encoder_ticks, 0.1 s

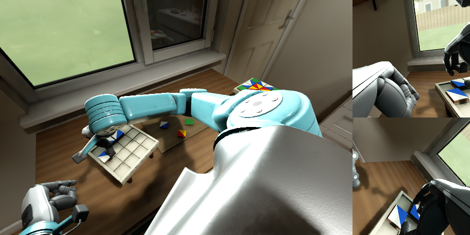R joints 57 38 -55 130 34 -101 69, 453 -142 930, -4 5 -100, 100 -3 -4, 27, tips 16 17 106, 16 76 107, 6 43 74. L joints 67 28 -93 132 -6 -85 121, 431 -23 935, 34 -55 -77, -94 -17 -29, 0, tips 21 -44 80, 18 -47 124, 6 -43 74. Torso joints 284. Base. Head -57 47. Camera 120 -68 1339, 37 -58 -73, -84 -54 0
2692,2484,1420,3523,2431,900,2830,27,16,17,106,16,76,107,6,43,74,2807,2362,990,3552,1980,1080,3424,0,21,-44,80,18,-47,124,6,-43,74,284,0,0,2048,1394,2578

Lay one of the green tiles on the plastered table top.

2691,2486,1420,3525,2431,900,2831,27,16,18,107,16,76,107,6,43,74,2809,2383,995,3555,1984,1097,3422,0,22,-45,81,18,-47,125,6,-43,74,284,-4,-6,2048,1394,2578
